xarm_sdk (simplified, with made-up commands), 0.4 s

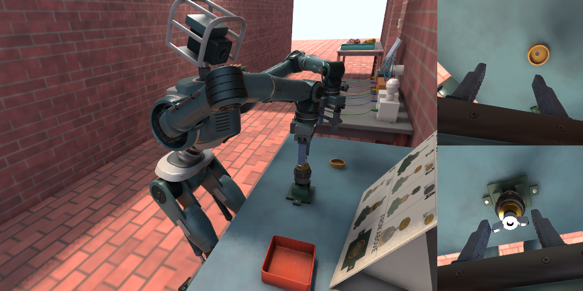R 414 -43 142, 0 0 -100, 11 -99 0, 61. L 420 252 152, 1 -1 -100, 79 -61 1, 70. Base. Camera 619 -831 544, -50 76 -41, 85 53 -5
right.set_servo_cartesian([414.2, -42.7, 141.8, -180.0, 0.1, 6.1])
right.set_gripper_position(475)
left.set_servo_cartesian([419.6, 252.1, 151.7, 179.5, 0.2, 52.3])
left.set_gripper_position(541)
base.move(0.0, 0.0, 0.0)

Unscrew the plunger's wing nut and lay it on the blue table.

right.set_gripper_position(166)
left.set_servo_cartesian([419.8, 252.2, 151.6, 179.5, 0.2, 52.3])
